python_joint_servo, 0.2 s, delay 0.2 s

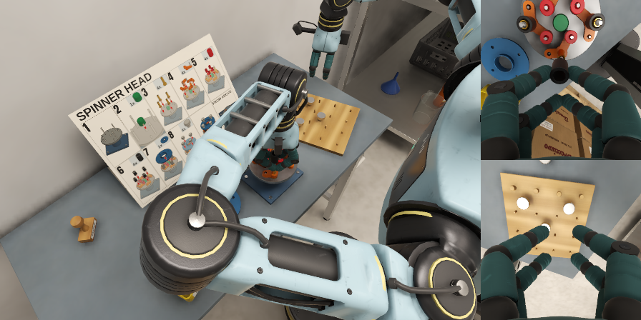R joints 106 69 -100 118 98 -92 122, 415 -276 175, 0 0 -100, 27 -96 0, 24, tips 19 -20 131, 19 21 131, -19 20 131, -19 -20 131. L joints 114 33 -104 121 -73 79 -64, 359 65 178, 0 0 -100, -85 -53 0, 13, tips 18 13 131, 19 -16 131, -19 -4 128, -19 7 128. Torso joints 664. Base. Camera 184 406 739, 36 -44 -82, -82 -57 -5
right.servo_j([1.853, 1.210, -1.741, 2.056, 1.704, -1.608, 2.138])
right.gripper.move(0.024)
right.move_thumb(0.019, -0.020, 0.131)
right.move_index(0.019, 0.021, 0.131)
right.move_middle(-0.019, 0.020, 0.131)
right.move_ring(-0.019, -0.020, 0.131)
left.servo_j([1.993, 0.576, -1.818, 2.109, -1.272, 1.383, -1.123])
left.gripper.move(0.013)
left.move_thumb(0.018, 0.013, 0.131)
left.move_index(0.019, -0.016, 0.131)
left.move_middle(-0.019, -0.004, 0.128)
left.move_ring(-0.019, 0.007, 0.128)
torso.move(0.664)
base.move(0.000, 0.000, 0.000)

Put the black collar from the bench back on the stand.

right.gripper.move(0.025)
left.servo_j([1.976, 0.572, -1.831, 2.112, -1.292, 1.368, -1.116])
left.gripper.move(0.000)
left.move_thumb(0.018, 0.001, 0.126)
left.move_index(0.019, 0.004, 0.123)
left.move_middle(-0.019, 0.007, 0.122)
left.move_ring(-0.019, -0.003, 0.123)
